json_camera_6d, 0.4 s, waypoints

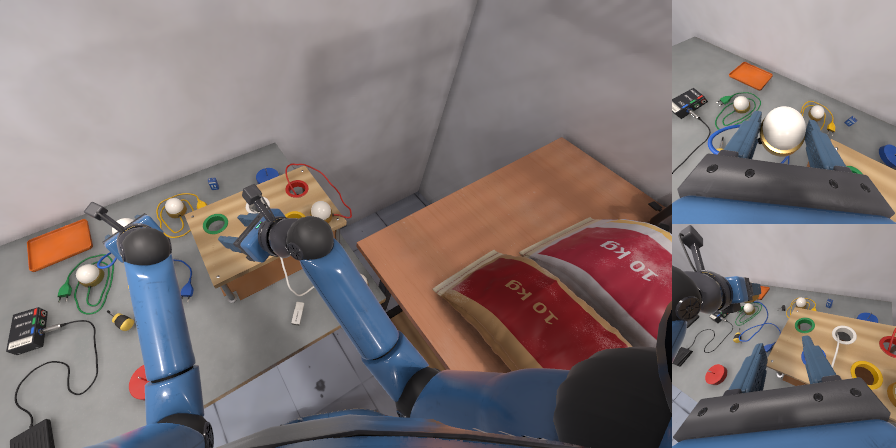R -206 15 681, -74 -4 67, 49 -72 49, 50. L -474 15 750, -64 -13 76, 65 -63 43, 61. Base. Head -8 55. Camera 1733, 0 -57 -82
{"right": {"position": [-0.206, 0.015, 0.681], "rotation": [-0.463, -0.695, -0.550, 0.493, -0.718, 0.492], "gripper": 0.050}, "left": {"position": [-0.474, 0.015, 0.750], "rotation": [-0.421, -0.768, -0.482, 0.646, -0.627, 0.434], "gripper": 0.061}, "base": [0.000, 0.000, 0.000], "head": [-0.139, 0.959]}

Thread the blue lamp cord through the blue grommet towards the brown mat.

{"right": {"position": [-0.206, 0.016, 0.681], "rotation": [-0.462, -0.696, -0.550, 0.492, -0.717, 0.494], "gripper": 0.050}, "left": {"position": [-0.474, 0.006, 0.734], "rotation": [-0.433, -0.753, -0.496, 0.618, -0.648, 0.445], "gripper": 0.051}, "base": [0.000, 0.000, 0.000], "head": [-0.139, 0.958]}
